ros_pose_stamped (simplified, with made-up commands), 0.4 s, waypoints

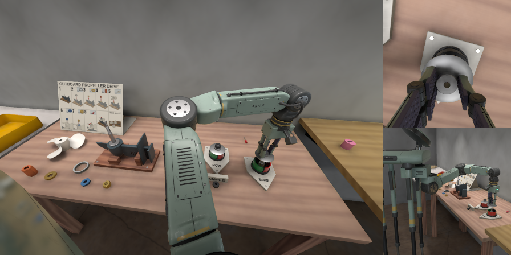R 737 -22 120, -1 1 -100, 62 -79 -1, 29. Base. Camera 231 43 560, 68 40 -61, 51 -86 0
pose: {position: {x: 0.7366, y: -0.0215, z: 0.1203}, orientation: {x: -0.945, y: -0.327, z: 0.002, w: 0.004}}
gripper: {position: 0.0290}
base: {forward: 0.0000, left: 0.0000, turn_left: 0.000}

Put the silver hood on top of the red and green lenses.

pose: {position: {x: 0.7392, y: -0.0258, z: 0.1183}, orientation: {x: -0.945, y: -0.327, z: 0.001, w: 0.001}}
gripper: {position: 0.0235}
base: {forward: -0.0001, left: 0.0000, turn_left: 0.000}
